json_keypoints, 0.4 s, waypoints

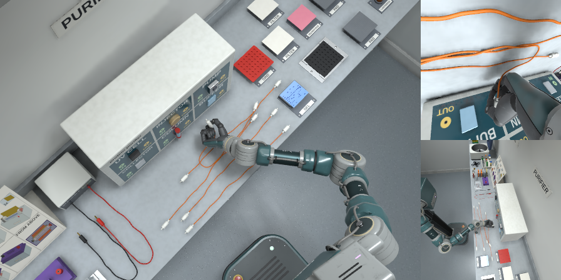R 653 -158 59, 95 -30 -11, 11 63 -77, 0, tips 19 41 106, 20 50 107, 6 46 62, -10 43 56, -22 42 51. Base. Camera 292 161 1483, 20 -19 -96, -66 -76 1
{"arm": {"points": [539.6, -122.4, 71.5, 652.2, -164.7, 66.2, 654.4, -152.1, 50.8], "thumb": [18.7, 40.7, 106.3], "index": [19.9, 50.5, 107.3], "middle": [6.1, 45.5, 62.4], "ring": [-9.9, 42.8, 55.8], "little": [-22.2, 41.7, 50.9]}, "base": [0.0, 0.0, 0.000]}

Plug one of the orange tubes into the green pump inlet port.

{"arm": {"points": [540.2, -120.0, 71.3, 651.7, -165.0, 65.8, 654.4, -152.1, 50.8], "thumb": [19.7, 52.6, 99.1], "index": [21.3, 39.6, 100.2], "middle": [6.1, 45.4, 62.6], "ring": [-10.0, 42.8, 55.7], "little": [-21.9, 41.7, 51.1]}, "base": [0.2, 0.0, 0.000]}
